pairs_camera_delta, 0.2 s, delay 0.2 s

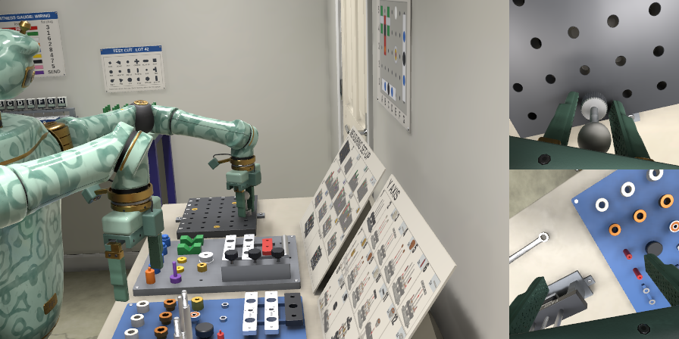R -185 173 1031, 5 96 27, 30 -28 91, 110. L -23 112 1757, 6 96 27, 49 -27 83, 37. Base. Camera 599, -6 -96 -27

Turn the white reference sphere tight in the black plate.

R: position x=+0 y=+0 z=+0 | L: position x=+0 y=-1 z=+0 rotation rx=-3.4 ry=-49.5 rz=-14.0 | base forward=+0 left=+0 turn_left=+0.0
